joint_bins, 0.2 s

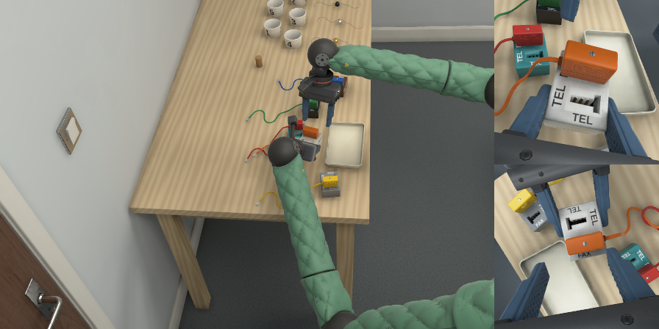R joints 68 7 -60 63 -106 97 -72, 918 120 176, -16 25 -96, 85 52 0, 65. L joints 31 22 -18 92 -120 74 -35, 902 170 104, 41 -64 -65, -84 -54 0, 54. Torso joints 694. Camera -73 800 1369, 61 -26 -75, -52 -85 -13

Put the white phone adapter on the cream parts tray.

125 140 133 143 129 134 129 150 125 122 124 133 111 122 144 103 129
